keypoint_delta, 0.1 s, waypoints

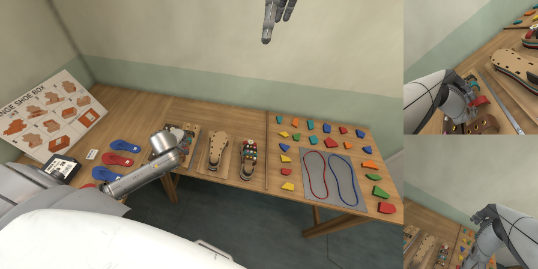R 139 140 400, 0 100 0, 41 0 91, 104, tips 9 -10 133, 25 112 135, 7 113 135, -11 113 131. L -96 693 467, 1 100 6, -24 6 -97, 13, tips 16 -34 134, 26 -64 135, 7 -64 136, -11 -45 61. Base. Head 24 52. Camera 762, 0 79 62, 100 0 0

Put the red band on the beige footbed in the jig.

R500500499499500501499499501 L501481500502499514496501488t500486495i499505498m499508497r500499499 B500500500
